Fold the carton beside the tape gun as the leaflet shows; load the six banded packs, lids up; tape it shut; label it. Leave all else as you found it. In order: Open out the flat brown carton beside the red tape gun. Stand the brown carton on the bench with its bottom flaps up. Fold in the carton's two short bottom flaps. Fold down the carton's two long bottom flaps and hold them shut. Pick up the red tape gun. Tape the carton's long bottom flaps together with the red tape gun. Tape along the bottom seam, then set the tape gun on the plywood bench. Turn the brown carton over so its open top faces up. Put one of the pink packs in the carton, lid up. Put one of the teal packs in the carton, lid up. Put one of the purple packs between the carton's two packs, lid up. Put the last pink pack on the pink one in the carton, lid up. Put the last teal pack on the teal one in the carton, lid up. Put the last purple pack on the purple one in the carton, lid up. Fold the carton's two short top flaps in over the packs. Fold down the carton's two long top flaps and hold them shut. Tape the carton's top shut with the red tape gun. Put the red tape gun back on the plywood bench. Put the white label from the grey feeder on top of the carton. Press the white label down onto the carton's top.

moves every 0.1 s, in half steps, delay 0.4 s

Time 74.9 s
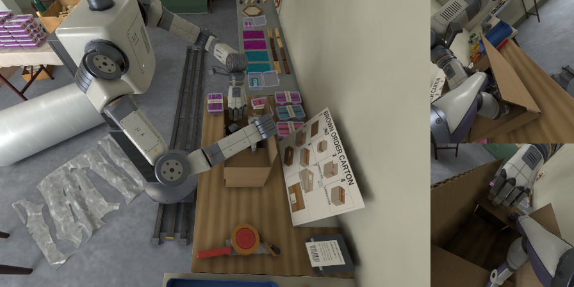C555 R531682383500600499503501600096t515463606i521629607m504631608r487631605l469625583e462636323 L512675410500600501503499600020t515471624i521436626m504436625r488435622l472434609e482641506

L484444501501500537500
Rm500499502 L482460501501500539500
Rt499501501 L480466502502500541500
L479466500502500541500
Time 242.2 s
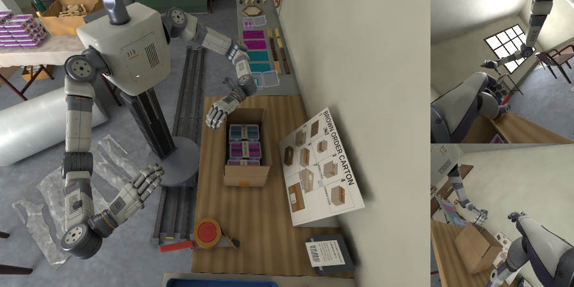C555 R443652316554564555545423546096t515464606i521630607m504630608r487631604l469625583e367659341 L489668392455577454554564555020t515471624i521436626m504436626r487435622l473433610e521658506

R500500500 B507493531
B508489543
B510486553
B513484563
B514481571
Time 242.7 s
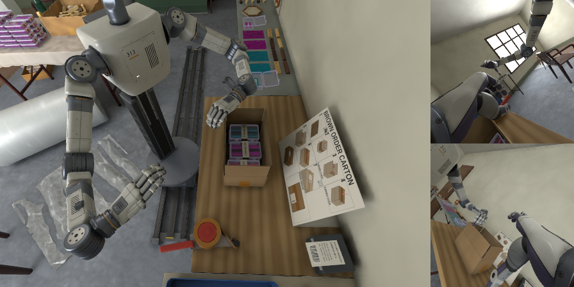C555 R447652316552564556544423547096t515464606i521630607m504630608r487631604l469625583e373659338 L490668394457577453552564556020t515471624i521436626m504436626r487435622l473433610e519658509

B513478576
B513476580
B512475582
B510474582
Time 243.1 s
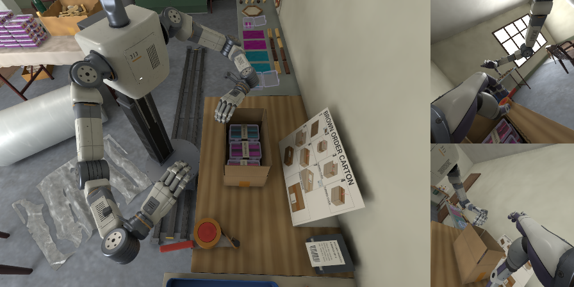C555 R470652318543564564536423553096t515464606i521630607m504630608r487631604l469625583e394659328 L501668402465577446542564564020t515471624i521436626m504436626r487435622l473433610e509658521

B508475579
B507476574
B505478568
B503481559
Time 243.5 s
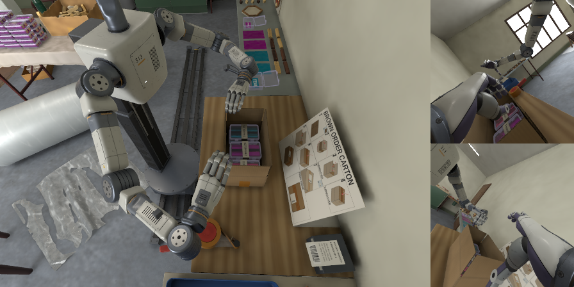C555 R499652327527564572523423560096t515464606i521630607m504630608r487631604l469625583e423659319 L510668415478577440527564572020t515471624i521436626m504436626r487435622l473433610e490658534

B502485549
B501488537
B500492524
B500496512
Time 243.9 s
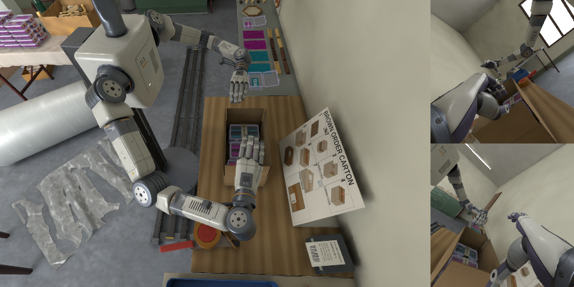C555 R521652341511564576510423563096t515464606i521630607m504630608r487631604l469625583e447659317 L514668429491577436511564576020t515471624i521436626m504436626r487435622l473433610e471658541

hold
hold
R501532510 L501532502 B500500500
R499564517 L501562504
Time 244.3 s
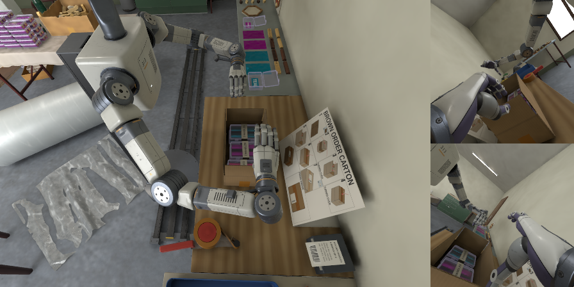C555 R530652349504564577504423564096t515464606i521630607m504630608r487631604l469625583e456659318 L514668436497577436504564576020t515471624i521436626m504436626r487435622l473433610e462658543

R499588523 L499586504
R499580525 L502580499500502500500
R502554541498500501500 L499554475502502501500
R502526556496500499500 L497524449506500500500e525506474
